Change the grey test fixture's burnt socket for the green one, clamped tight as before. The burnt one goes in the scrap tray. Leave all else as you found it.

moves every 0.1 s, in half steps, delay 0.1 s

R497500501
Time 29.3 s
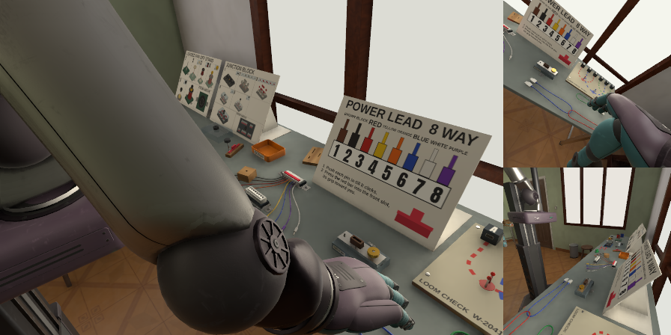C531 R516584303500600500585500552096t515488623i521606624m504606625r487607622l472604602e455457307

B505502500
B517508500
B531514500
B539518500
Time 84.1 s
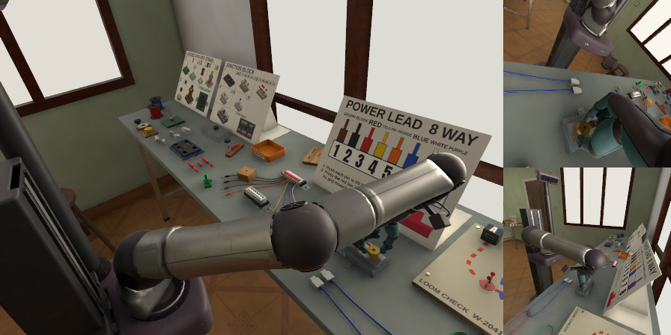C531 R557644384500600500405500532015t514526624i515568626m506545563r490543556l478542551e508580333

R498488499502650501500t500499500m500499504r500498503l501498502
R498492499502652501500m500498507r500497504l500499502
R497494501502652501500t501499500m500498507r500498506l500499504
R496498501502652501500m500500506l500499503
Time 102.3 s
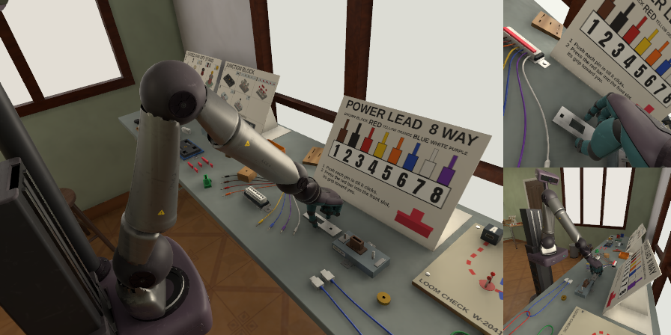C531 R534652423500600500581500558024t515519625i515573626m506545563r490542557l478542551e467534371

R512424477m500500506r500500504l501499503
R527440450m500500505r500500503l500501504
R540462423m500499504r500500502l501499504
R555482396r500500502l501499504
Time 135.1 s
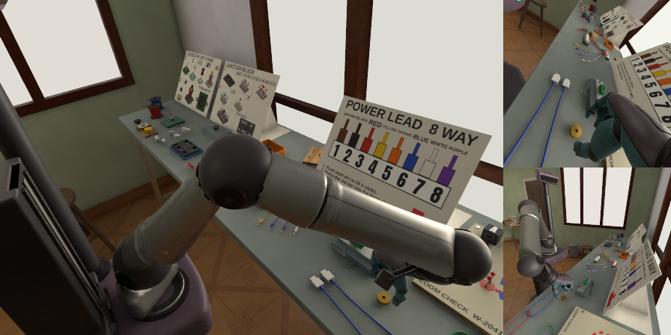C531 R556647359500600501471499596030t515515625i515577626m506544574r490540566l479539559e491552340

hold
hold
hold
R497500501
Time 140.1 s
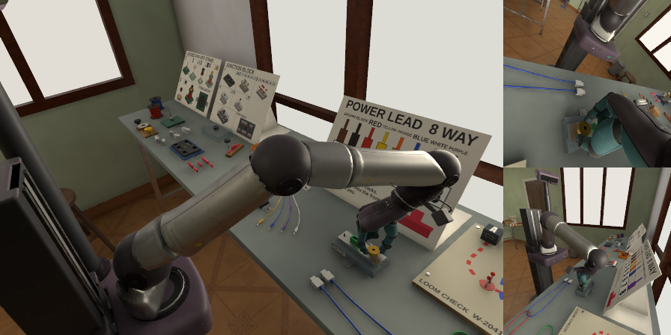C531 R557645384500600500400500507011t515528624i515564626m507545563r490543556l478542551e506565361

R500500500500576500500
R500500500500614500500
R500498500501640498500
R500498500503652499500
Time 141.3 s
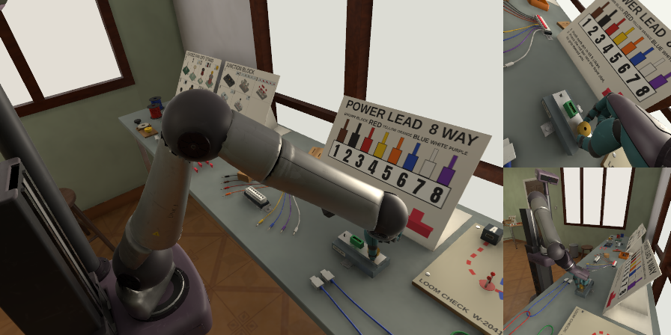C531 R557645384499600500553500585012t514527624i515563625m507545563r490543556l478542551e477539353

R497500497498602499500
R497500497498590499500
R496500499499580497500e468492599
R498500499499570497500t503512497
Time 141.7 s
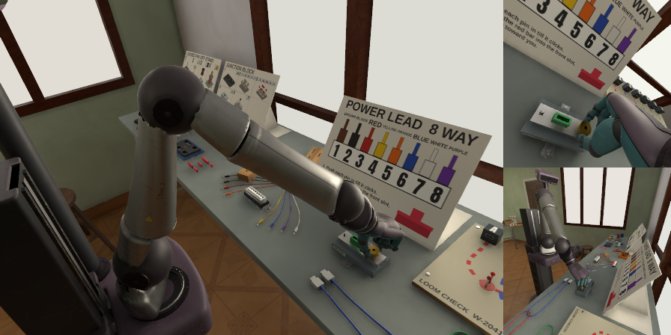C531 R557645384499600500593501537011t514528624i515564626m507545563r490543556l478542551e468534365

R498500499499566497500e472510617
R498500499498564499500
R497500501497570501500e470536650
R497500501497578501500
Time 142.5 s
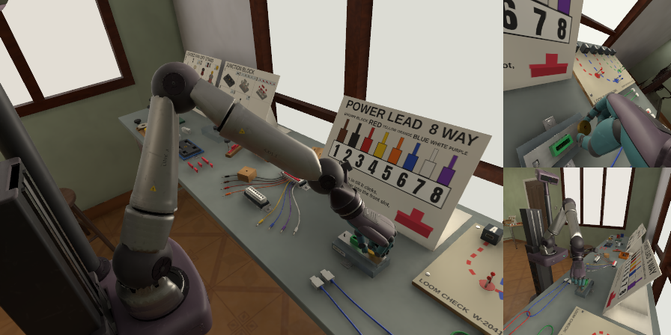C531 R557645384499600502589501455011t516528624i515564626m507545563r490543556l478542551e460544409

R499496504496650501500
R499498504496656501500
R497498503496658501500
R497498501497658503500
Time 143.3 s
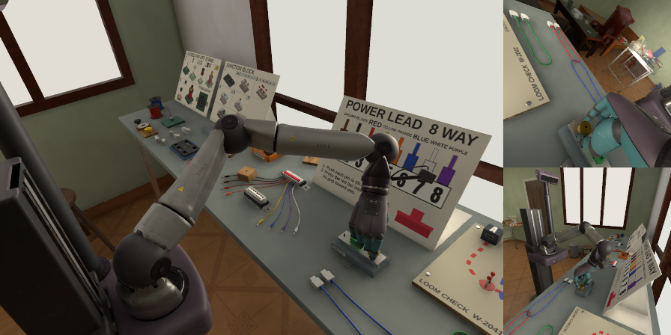C531 R557645384502600500438502421011t514528624i515564626m507545563r490543556l478542551e487584425

R497496501500594506500
R499496502501550504500
hold
hold
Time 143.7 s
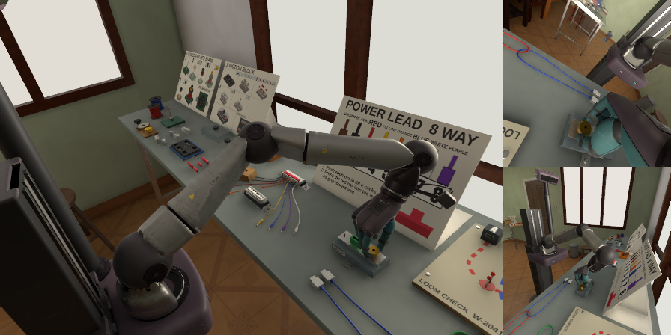C531 R557645384501600499408500462011t515529624i515565626m507545563r490543556l478542551e496583415

hold
hold
R498496499t501507499i502491498
R498494499501490503500t500501500i500498500
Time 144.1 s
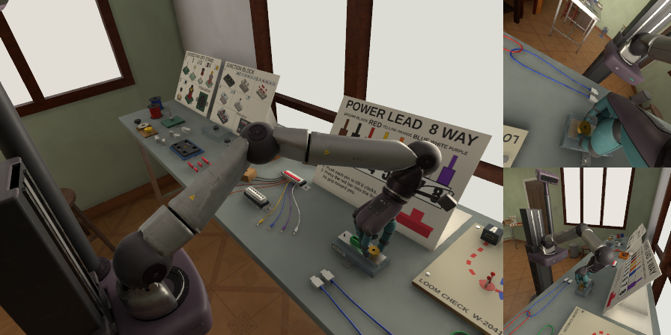C531 R557645384501600500407500464011t515528624i515565626m507545563r490543556l478542551e496583415

R498490499499452502500t500498500i500502500
R500488500500408500500t500496500i499503500
R497486501500374500500t500496499i500504499
R497486501500356500500t500498500
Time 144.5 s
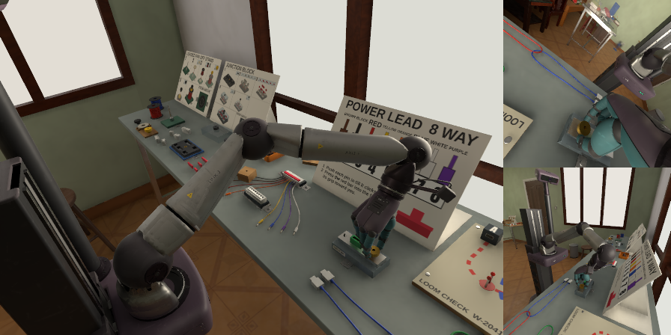C531 R557644384501600501421501439016t515525624i515568626m507545563r490543556l478542551e493581418

R496488501497348501500i500503500m500500501
R496492499496346501500i500501500m500499505r500498504l500499501
R496496499496346501500m500498507r500499504l501498505
R498498499496346501500m500498507r500499507l501499504
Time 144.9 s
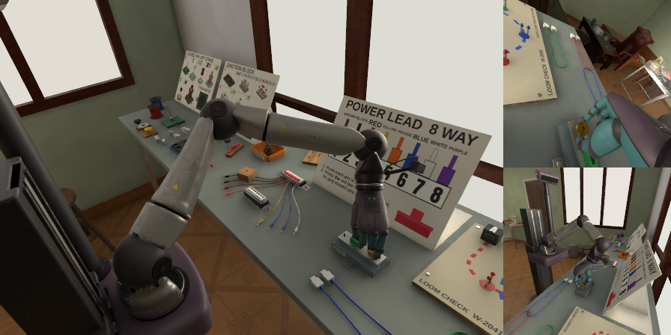C531 R557643384501600502491502400018t515524624i515571626m507544566r490541558l478541552e475570426

R497500501496346499500i500499500m500500503r500499505l501499506
R496500501496348499500m500500502r500499505
R496500501498360499500m500500502r500500502l500499503
R496500501499372497500r500500501
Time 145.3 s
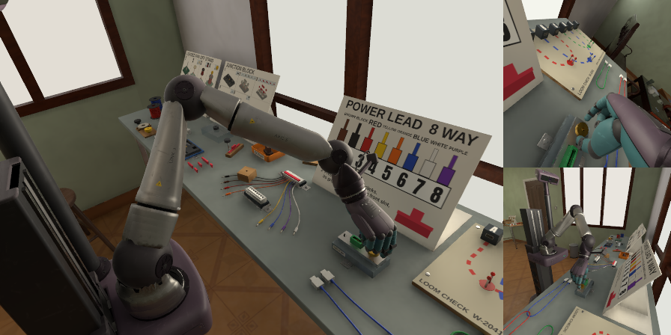C531 R557643384499600501567501426017t515524624i515570626m507543571r490540565l479539558e460553419

R497498501499386497500m500500502r500500501l500500501e509410339
R497496501499402496500e514434349
R499494502499418496500m500501502
R500494500499428496500e520468368
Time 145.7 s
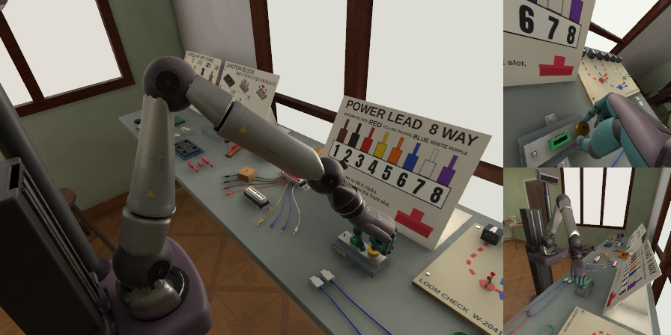C531 R557643384499600500598501478017t515524624i515570626m507543573r490540566l478539559e461537395

R500494500501434498500
R499494497501436498500e521486377
R499492497501434498500
R500492500501432498500e523502390
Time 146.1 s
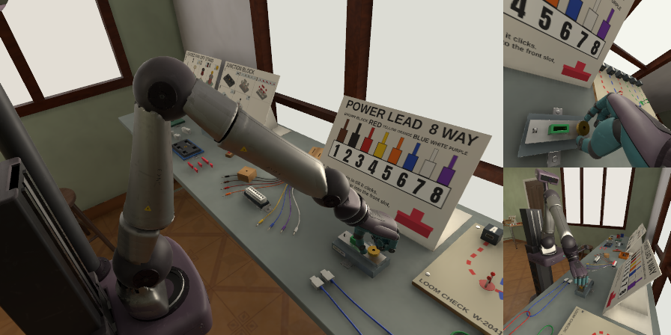C531 R557643384499600500599501515017t515524624i515570626m507543574r490540566l478539559e464533375

R500494500503432499500
R500496500503428499500
R500496500503406499500
R500496500503382499500
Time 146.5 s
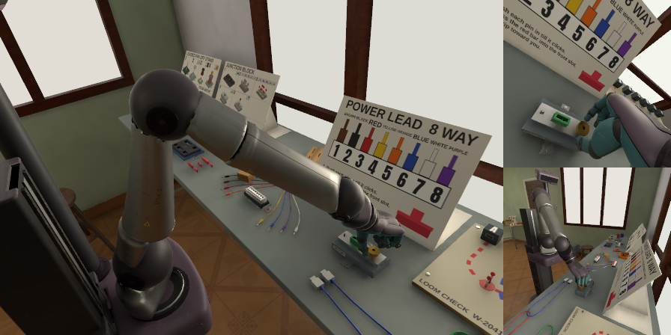C531 R557643384499600499582501557017t515524624i515570626m507543574r490540566l478539559e469535354

R501494498503362499500
R501496498504354501500
R499498496504350501500
R497500495502348501500e605588475
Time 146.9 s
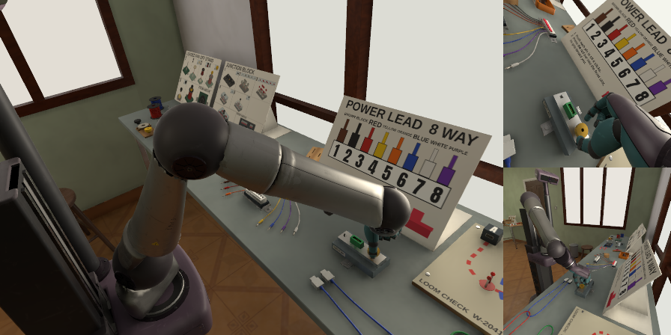C531 R557642385500600499529501596017t515524624i515570626m507543574r490540566l478539559e478541343

R498500493501348503500
R497502495499348502500
R497506497499348502500
R497510497497348501500
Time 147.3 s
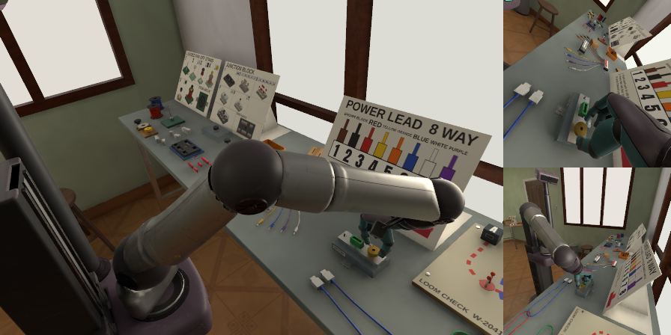C531 R557642384501600501448500586017t515524624i515570626m507543574r490540566l478539559e494555341

R497514497497348503500
R498514499495356503500
R497510501495396503500
R497504501497440503500
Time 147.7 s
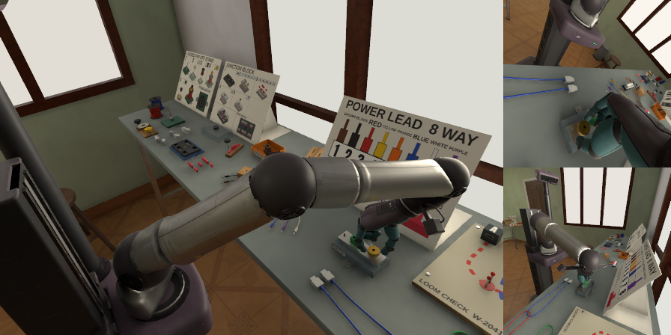C531 R557645384501600501401500515017t515524624i515570626m507543574r490540566l478539559e507568352

hold
R498502499497492501500
R498500499
hold
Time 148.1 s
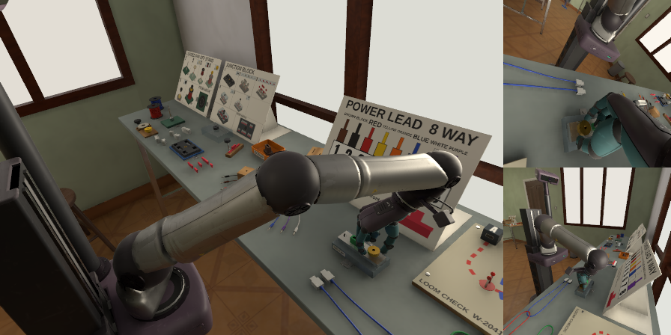C531 R557645384500600501400500504017t515524624i515570626m507543574r490540566l478539559e508569354

Rt500505500i500494500
R498498499500502500500
R498500499500504500500t500505500i500494500
Rt500501500i500497499
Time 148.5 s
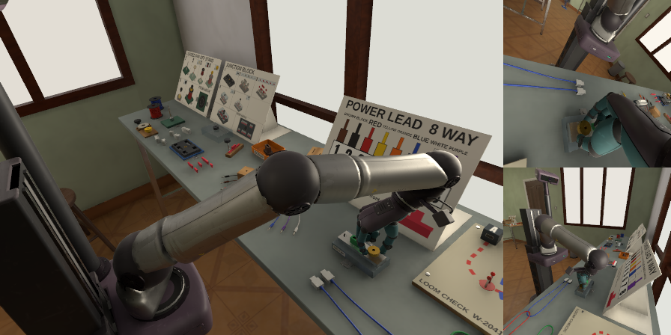C531 R557645384499600500400499505012t515527624i515566626m507544574r490540566l478539559e508569354

R498500499500506500500t500505499i501492498m500500499r500500499l501500499
R498500499500506500500t501510497i502488496m500500497r500500497l501500497
R498498499500508500500t501513496i502486496
R498498499500510500500m500500497r500500497l501500497
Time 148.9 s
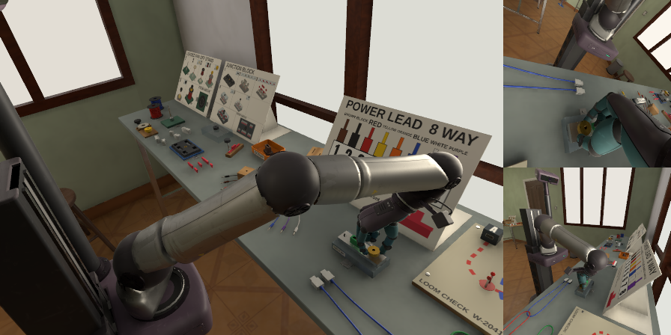C531 R557645384499600500400499508011t515528624i515564625m507544572r490540564l479539557e508569353

R498498499501522498500m500500497r500500497
R498498499501560498500t502512497m500500497l500500498
R498498499501604498500m500500497r500500497l500500498
R498498499500636500500
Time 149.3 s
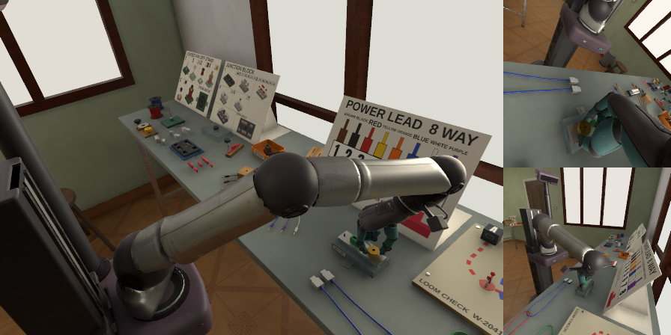C531 R557645384500600500406500534011t515528624i515564625m507544568r490540561l479539554e506567349

R500498500500652500500m500500497r500501497l500501498
R500498500502658501500
R498498499502660501500m500500497r500501498l500501498
R498498499502662501500
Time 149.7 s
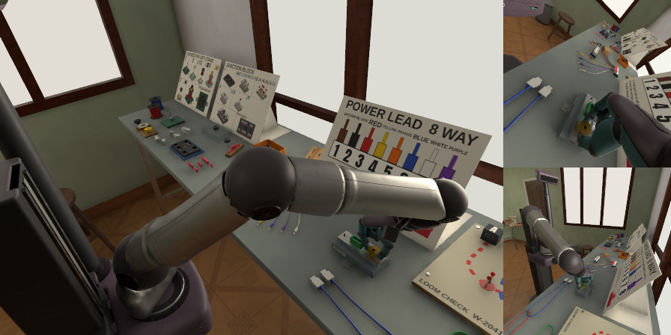C531 R557645384500600499453501588011t515528624i515564625m507544565r490541558l479540552e498559342

R498498499502662501500
R498498499501662498500i502489497m499501499r500501499l500501499
R497498497501658498500
R497498497501642498500
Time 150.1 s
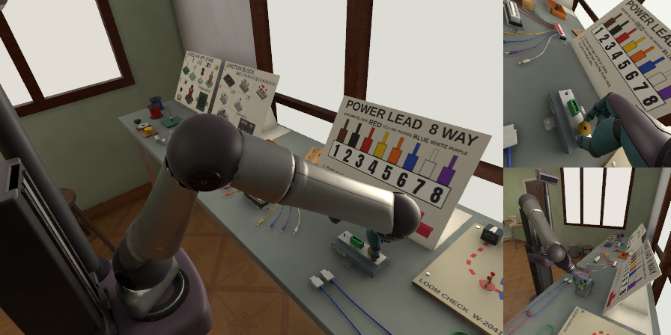C531 R557645384499600500549501587012t514527624i516563625m506545563r490542557l478542551e478541344

R495498496501624498500r499501499
R495500496499608497500
R496498499499594497500
R496498499499578497500e466484611
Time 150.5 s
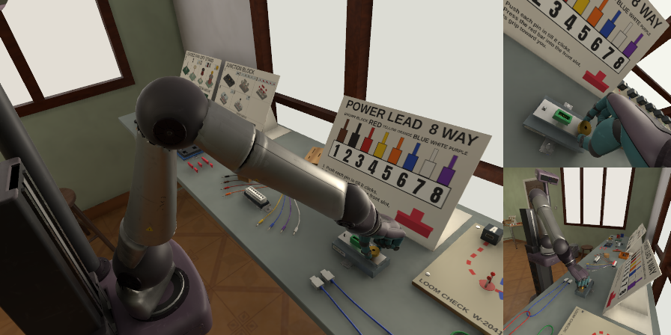C531 R557645384499600500589501546011t514528624i516564625m506545563r490543556l478542551e471535354

R497498501499568497500
R498498499499562497500e473500613
R497498501499560497500
R498500499498562499500t504512497e475518629
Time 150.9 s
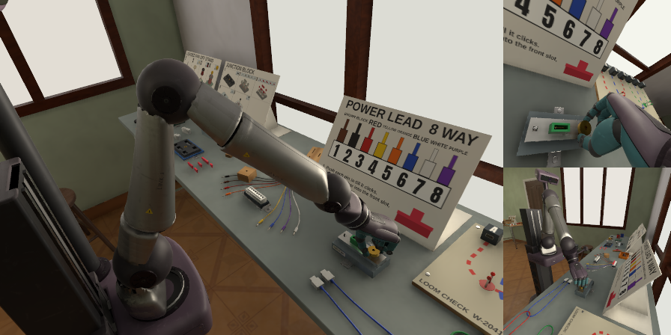C531 R557645384499600500600500509011t514528624i516564625m506545563r490543556l478542551e466533372

R497498501498568499500
R498498499498574499500e472544649
R497498501498580499500
R498498499498592499500
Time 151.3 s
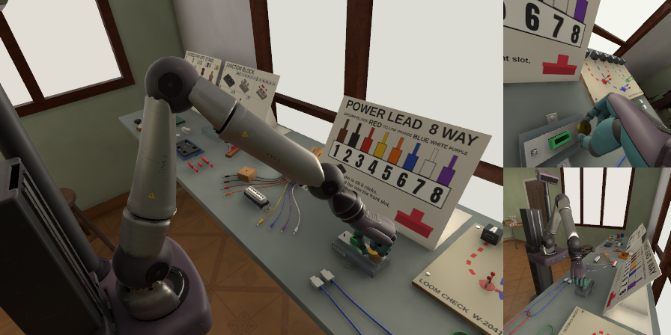C531 R557645384499600501596501472011t515528624i516564625m506545563r490543556l478542551e462537393

R498498499498616499500
R499496502496636499500
R499496502496652499500
R499496504496658501500
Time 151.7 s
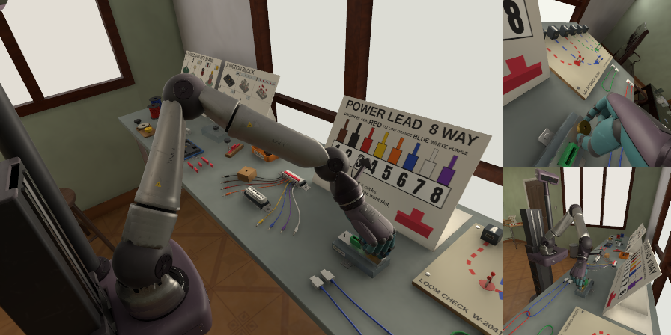C531 R557645384500600501560501420011t516528624i516564625m506545563r490543556l478542551e460552418

R499498502497660501500
R499500502497660501500
R497500501499660502500
R497500501499660504500
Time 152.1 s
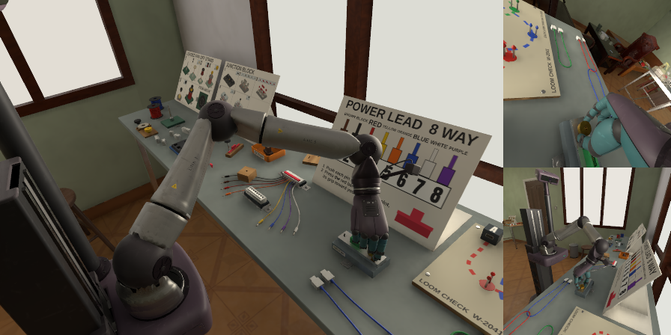C531 R557645384501600501476501403011t514528624i516564626m506545563r490543556l478542551e473572429

R497498501501660504500
R498498499501636504500
R498498499501590504500
hold
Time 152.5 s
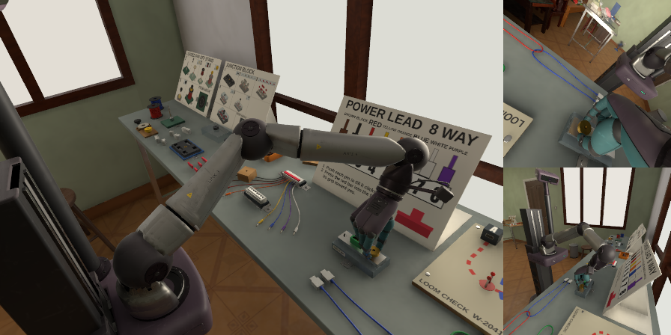C531 R557645384501600499413501451011t515529624i515565626m506545563r490543556l478542551e492582419

R498498499501518503500
hold
hold
hold
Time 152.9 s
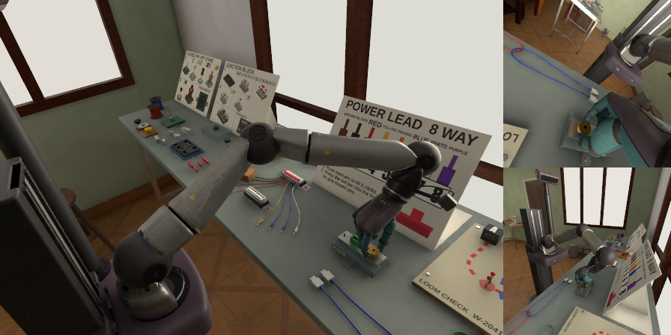C531 R557645384500600500407500463011t516529624i516565626m506545563r490543556l478542551e496583415

R499496497t501506498i500493498
R499494497500492500500t500501500i500499500
R498490499500454500500t500498500i500502500
R498488499501410498500t500496500i500504500
R497486501500374500500e407466571
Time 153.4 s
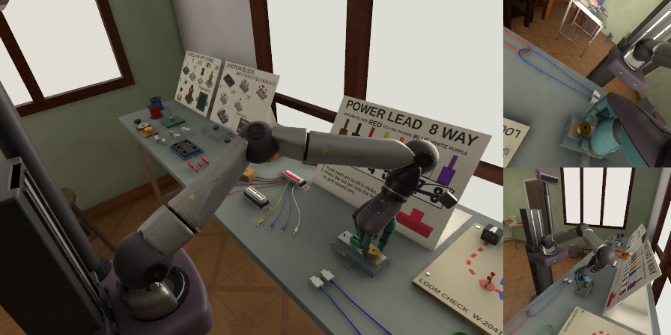C531 R557645384500600500412500452014t516527624i515567626m506545563r490543556l478542551e495582416

R498486499500356500500t500498500i500502500e387452570
R498488499497350501500m500499504r500500503l500499503e375440560
R498492499497348501500m500498507r500499504e374424539
R498494499498348499500m500499507r500498507l501498506e378410513
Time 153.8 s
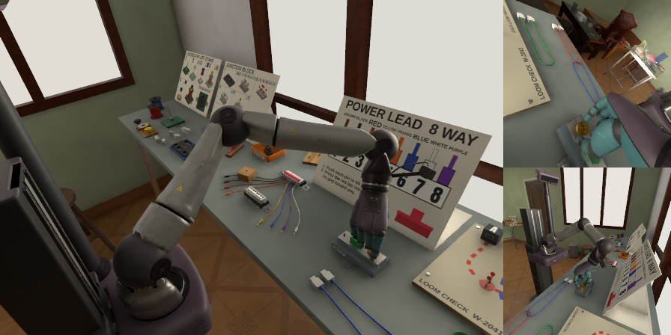C531 R557643384500600501480501402017t515524624i515570626m506543567r490542559l478541553e475572427

R496498499498348499500m500500505l501499503
R496500499498348499500m500501504r500501503
R496502499496348499500m500500502r500500502l500500502
R496502499499358497500m500500502r500500502
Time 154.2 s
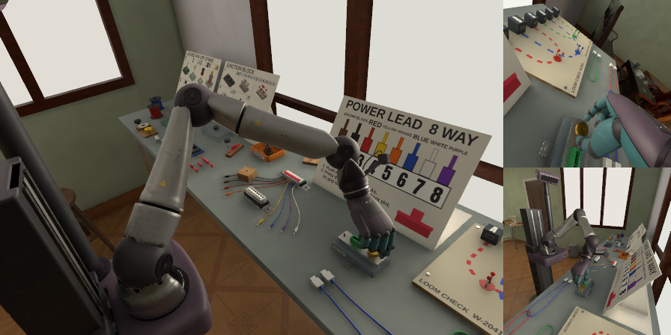C531 R557643384499600501560502420017t515524624i515570626m506543573r490541564l478540557e460554421

R496500501499370497500
R497498501501386496500r500499501l501500502
R497494501501404496500r500499501e514428341
R499492502502420494500
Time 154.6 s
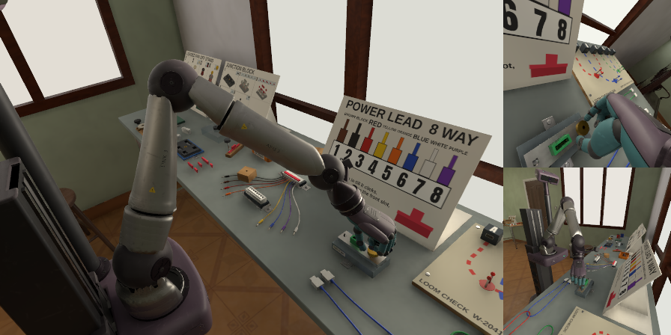C531 R557644384498600500594502467017t515524624i515570626m506543574r490540566l479539559e460540402

R500492500501430496500e518466369
R500492500501436496500e521476372
R499494497501436498500e521486377
R499494497501434498500
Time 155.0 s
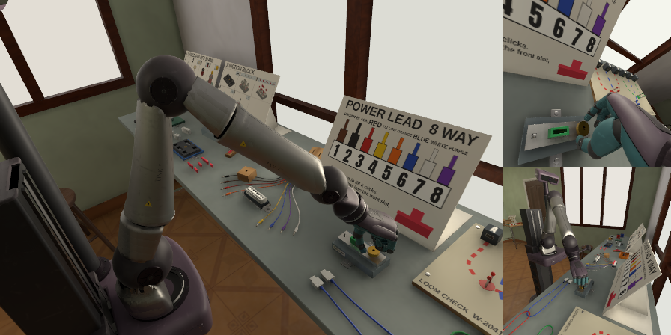C531 R557644384499600500600501506017t515524624i515570626m506543574r490540566l479539559e463534380

R501494498503432499500e523502385
R500494500503432499500
R500494500503426499500
R500494500503404499500
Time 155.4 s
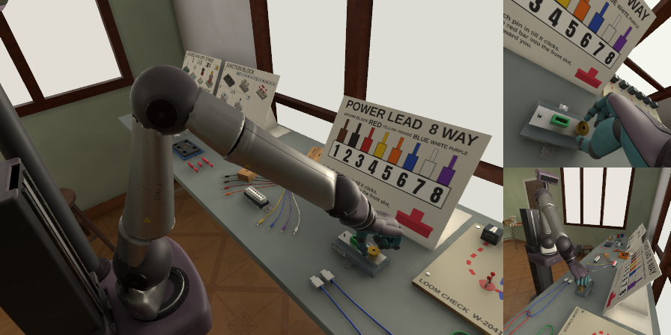C531 R557643384499600499588501547017t515524624i515570626m506543574r490540566l479539559e468534359

R500496500503378499500
R501496498504360499500
R499496497504352499500
R499498496504350501500
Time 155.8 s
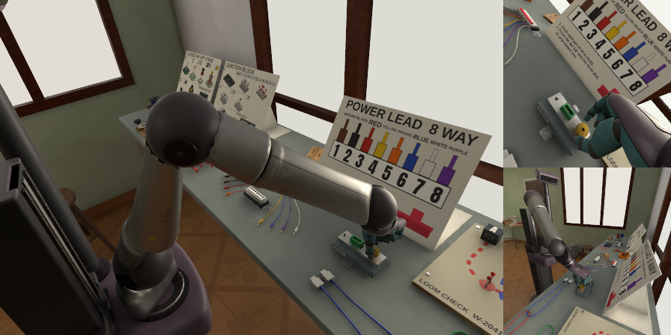C531 R557643385500600499537501593017t515524624i515570626m506543574r490540566l479539559e479541344

R497500495502350501500
R497500495501350503500
R497502495499348502500
R497506495499348502500
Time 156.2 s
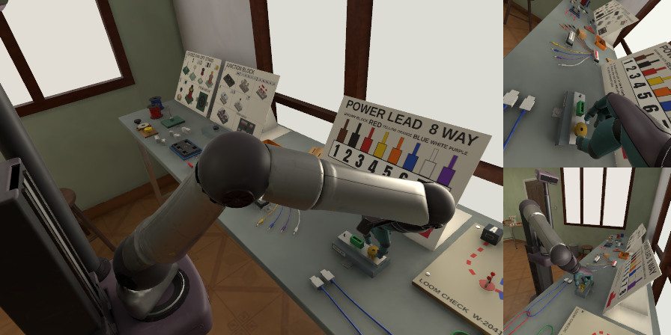C531 R557642384501600501456500590017t515524624i515570626m506543574r490540566l479539559e494555341

R497512497497348503500
R497514497497350503500
R497514501497360503500
R497510501497400503500
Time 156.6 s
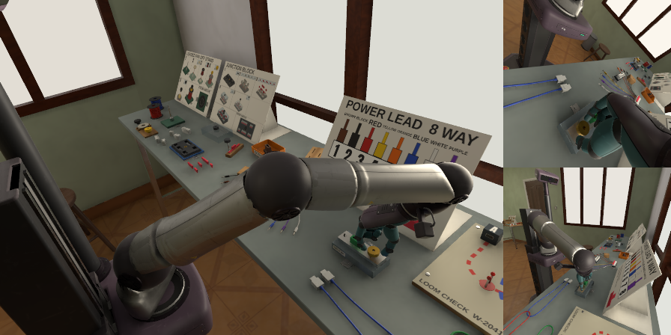C531 R557644384501600501407501537017t515524624i515570626m506543574r490540566l479539559e504565347

R497504501
hold
hold
hold
